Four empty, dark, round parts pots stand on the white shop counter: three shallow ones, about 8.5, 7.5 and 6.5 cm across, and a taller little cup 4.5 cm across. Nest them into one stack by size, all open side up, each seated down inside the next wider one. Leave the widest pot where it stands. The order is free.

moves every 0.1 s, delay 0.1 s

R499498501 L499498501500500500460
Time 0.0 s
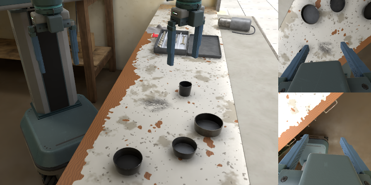C532 R450578402500600499416499446080e435515424 L534578416500600501416501445080e520515436

R498498500 L497498496498501499460
R496498500500501499500 L492498488494502497460
R492498499 L486497480491503495460
R489498499500502500500 L482495473488504493460
R488498498 L479493469486505492500
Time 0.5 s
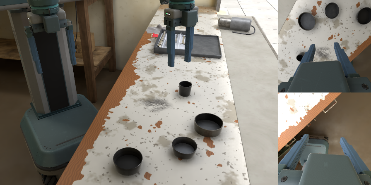C532 R447578402500600500415500447080e432515424 L528577407507599488414500449038e511515436

R488498498500502500500 L478491469486505492500
R488498499500502500500 L477488469485505493500
R488498499500502500500 L476486469485505493500
R488498499500503500500 L475484470485505493500
R488498499 L474482470485505493500
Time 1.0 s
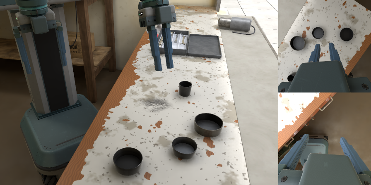C532 R441578401500600500413500451080e426515423 L516572390518590461409500458022e494515436

R488498499500502500500 L473480471485505493500
R488498499500502500500 L473479472485505494500
R489498499500502500500 L474478474486505495500
R490498499500502500500 L476479477487504495500
R492499500 L480482482489503496500
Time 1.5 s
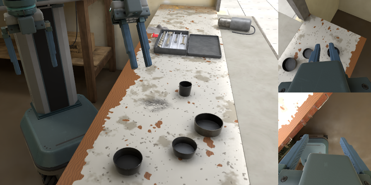C532 R434577400501600500411501454080e421514422 L502562374523575438406501466022e479514437

R494499500500501501500 L485486488492503498500
L491491494495502499500
R499498501
hold
L500498501
hold
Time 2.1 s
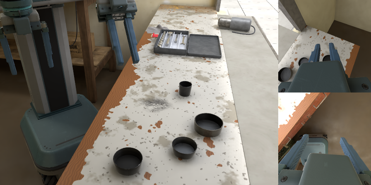C532 R433578399500600500411500455080e420515422 L498558371523569431405500469022e476515437

hold
hold
L500498502
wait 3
R500499501
R500502501e499504500 L500502501e500504500
R500508501e499509500 L500507501e500509500
R500513500e499514500 L500512501e500514500
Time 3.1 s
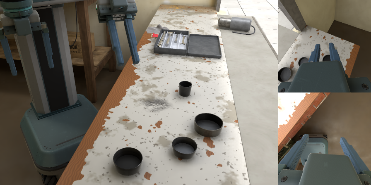C532 R433579399500600500411500455080e420517422 L498560371523569431405500469022e476517437

R499517500e499518500 L499516501e500518500
R499521501e499520500 L499520501e500520499
R500525501e499522501 L500524501e501522497
R500527501e500522501 L500526501e501522496
R500527501e500522501 L500525501e501522497
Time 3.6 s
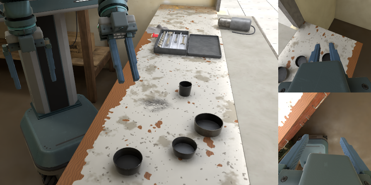C532 R433591399500600500411500455080e420528422 L498572371522570432405500469022e476528437

R500527501e499522500 L499524501e500522498
R500527501e499522500 L500524501e500522499
R500526501e499522500 L500523501e500522499
R500526501e499522500 L500522501e500522500
R499526501e499522500 L500522501e500522499
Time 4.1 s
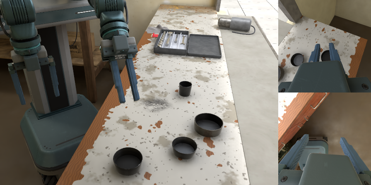C532 R433603399500600500411500455080e420540422 L498585371522570432405500469022e476540437

R499528501e499522500 L500524501e500522498
R500528501e500522500 L500525501e500522498
R500527500e500522500 L499524501e500522499
R500527500e500522500 L499523501e500522499
R500527501e499522500 L500522501e500522500
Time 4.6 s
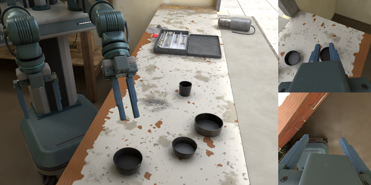C532 R433616399500600500411500455080e420553422 L498597371522570432405500469022e476553437

R500527501e499522501 L500523500e500522499
R500527501e499522500 L500524501e500522498
R500527501e499522500 L500523501e500522499
R500527501e499522500 L500523501e500522499
R500526501e499522500 L500523501e500522499
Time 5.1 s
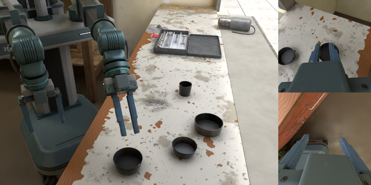C532 R433628399500600500411500455080e420565422 L498610371522570432405500469022e476565437

R499527500e499522500 L500523501e500522499
R499525500e499522500 L500521501e500522500
R500521501e500522500 L499518500e499522502
R500516501e500518501 L499513501e499518502
R500508501e500510500 L500507501e500510501
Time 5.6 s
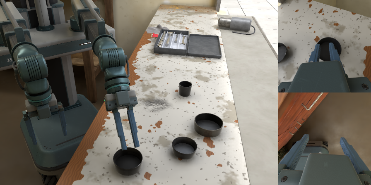C532 R433640399500600500411500455080e420577422 L498621371523569431405500469022e476577437

R500501501 Le500503500
hold
hold
L497501495502500500500
L495505490504501501500
L496510492507501503500
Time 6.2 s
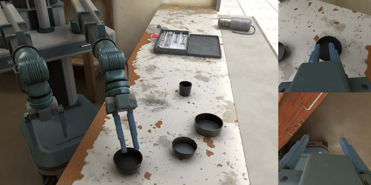C532 R433641400500600500411500455080e420578422 L497622369522570432405500469022e475578434

L497514498510501503500
L498512501509500503500
L499508502507500502500
L499504502
hold
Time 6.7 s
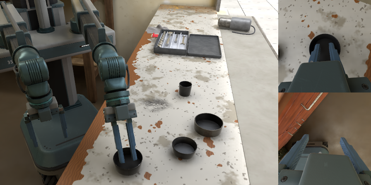C532 R433641400500600500411500455080e420578422 L496629368518580443405500470022e477578427

hold
L500499501
L500499501500500500531
hold
L500500501501500501500
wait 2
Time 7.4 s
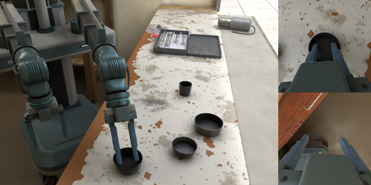C532 R433641400500600500411500455080e420578422 L496629369518581445405500470044e477578427

hold
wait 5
R500498500 L500497500
R500492500e499494500 L500492500e500494500
R499484501e499485500 L500483501e500485500
R499477501e499480501 L500476501e500480501
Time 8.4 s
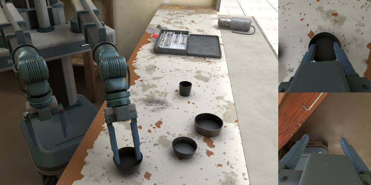C532 R433638399500600500411500455080e420575422 L496626368518581445405500470046e477575427

R500476501e499478500 L500475501e500478500
R500480501e500482500 L500480501e500482500
R500488501e500490500 L500488501e500490500
hold
hold
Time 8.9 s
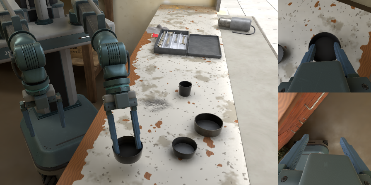C532 R433630399500600500411500455080e420567422 L496619368518581445405500470046e478567427

hold
hold
L510498505500498500500
L522498510500497500500
L533498515500496500500
L540498519500494500500
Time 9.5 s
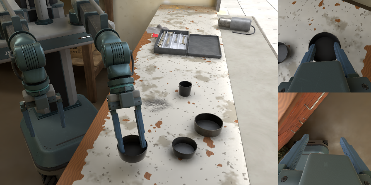C532 R433630399500600500411500455080e420567422 L503619371519581445406500467046e484567429

L543498521500493500500
L543498522500493500500
L543498523500493499500
L542498524500493499500
L541498526499493500500
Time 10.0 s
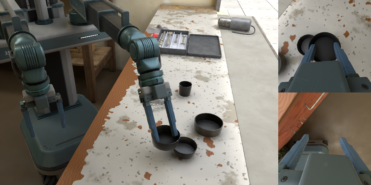C532 R433630399500600500411500455080e420567422 L526619383526581448411500455046e500567438

L540498526499494500500
L540498527500494500500
L539498528500493499500
L535498527500493499500
L529498523500495500500
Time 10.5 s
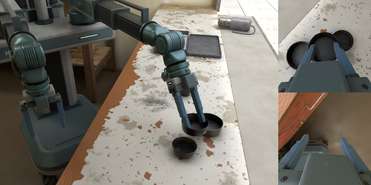C532 R433630400500600500411500455080e420567422 L548619397532581452417500444046e515567449

L521498518500496500500
L515498513
L507498507
L502498502500499500500
hold
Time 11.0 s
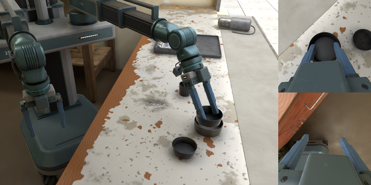C532 R433630400500600500411500455080e420567422 L556619404534581453420500441046e520567453

hold
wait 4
L499498500
hold
hold
hold
